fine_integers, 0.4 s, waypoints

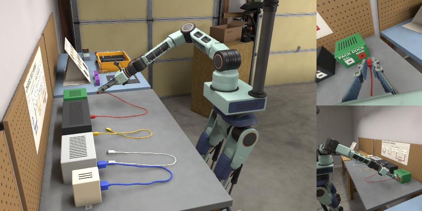R 635 -399 949, 81 -21 -55, -26 -97 0, 17. Base. Camera 765 1316 1590, -25 -88 -40, -96 27 0
63488,-39860,94950,26414,-3477,14201,1669,0,0,0

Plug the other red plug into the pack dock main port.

66413,-38571,92556,27573,-336,14961,67,35,20,-2
